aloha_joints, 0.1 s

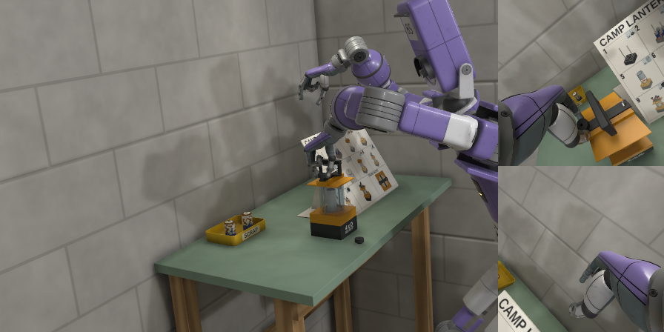R joints 114 79 -36 119 -115 98 -136, 465 -394 381, 32 -11 -94, 89 -30 34, 28, tips 16 17 124, 15 77 126, 6 44 74, -10 40 66. L joints 144 20 -100 112 77 -63 65, 468 -79 199, 0 1 -100, -83 55 1, 10, tips 16 -29 124, 16 -65 125, 6 -44 70, -10 -40 62. Torso joints 388. Base. Camera 588 1597 643, 5 -97 -23, -99 -3 -11
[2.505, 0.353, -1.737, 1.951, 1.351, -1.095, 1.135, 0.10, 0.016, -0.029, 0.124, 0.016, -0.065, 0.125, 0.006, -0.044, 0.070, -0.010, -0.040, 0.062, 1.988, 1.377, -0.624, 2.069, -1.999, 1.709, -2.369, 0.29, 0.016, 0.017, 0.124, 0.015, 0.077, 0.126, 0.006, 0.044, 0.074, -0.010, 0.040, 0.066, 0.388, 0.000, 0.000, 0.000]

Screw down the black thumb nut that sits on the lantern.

[2.415, 0.431, -1.675, 1.882, 1.548, -0.942, 0.543, 0.00, 0.016, -0.042, 0.121, 0.017, -0.053, 0.122, 0.006, -0.044, 0.067, -0.010, -0.040, 0.059, 1.988, 1.377, -0.624, 2.069, -1.999, 1.709, -2.369, 0.29, 0.016, 0.017, 0.124, 0.015, 0.077, 0.126, 0.006, 0.044, 0.074, -0.010, 0.040, 0.066, 0.388, 0.000, 0.000, 0.000]
